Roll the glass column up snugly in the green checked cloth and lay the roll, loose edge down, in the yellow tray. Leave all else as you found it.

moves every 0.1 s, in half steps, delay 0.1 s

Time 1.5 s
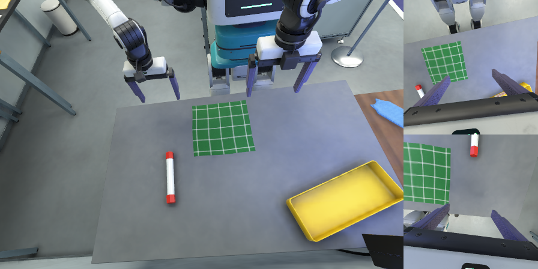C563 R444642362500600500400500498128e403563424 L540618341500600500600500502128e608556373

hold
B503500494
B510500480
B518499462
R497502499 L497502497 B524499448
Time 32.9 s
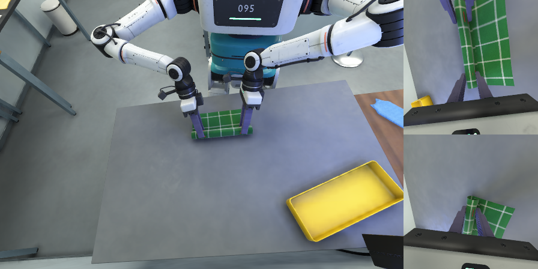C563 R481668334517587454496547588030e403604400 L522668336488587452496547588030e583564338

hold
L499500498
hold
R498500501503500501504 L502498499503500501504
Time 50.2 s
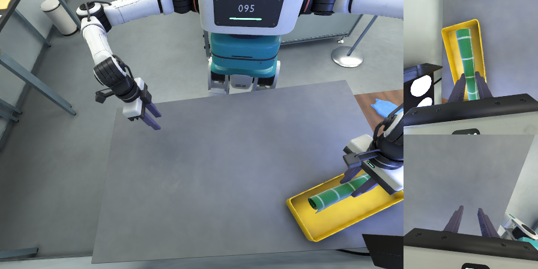C563 R441650340515599500495501600044e399588408 L592651275508597479465523591030e630571348

hold
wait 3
L498498501
hold
L498498501
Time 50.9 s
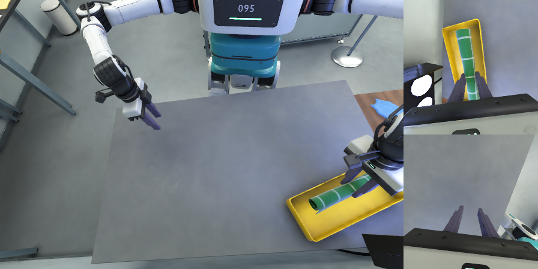C563 R441650340515599500495501600044e399588408 L592651274508597479465522591030e630571348

hold
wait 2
L501522502503500501500
L503548501505498501500
L502560499505498501500
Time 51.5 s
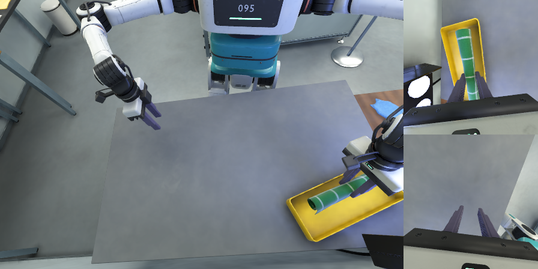C563 R441650340515599500495501600044e399588408 L592654275508598481464521591030e630572348

L501558497504500502500
L503548494
L507534484
L508522479
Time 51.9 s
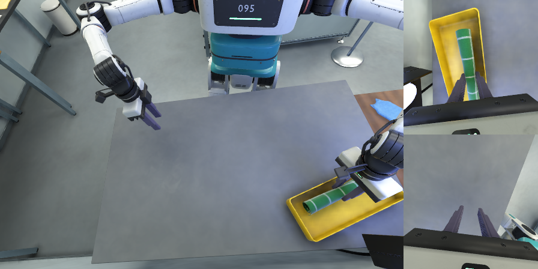C563 R441650340515599500495501600044e399588408 L592666273507598483464518592030e628578345

L507512477
L507508477
L508504479
hold
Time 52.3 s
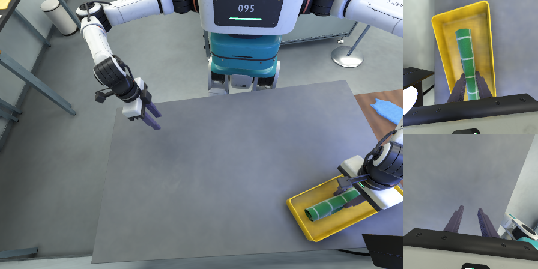C563 R441650340515599500495501600044e399588408 L594669268507598483464518591030e625581343

L501500497
L500500500
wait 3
L500500500500500500518
hold
hold
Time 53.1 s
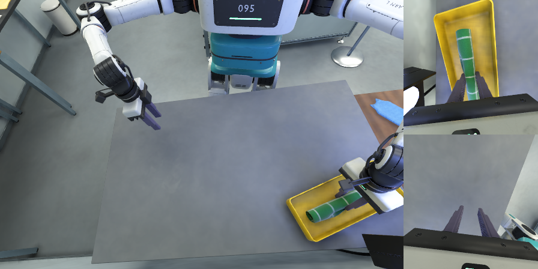C563 R441650340515599500495501600044e399588408 L595669267507598483464518591030e624581342

hold
hold
hold
L499486503e499486503
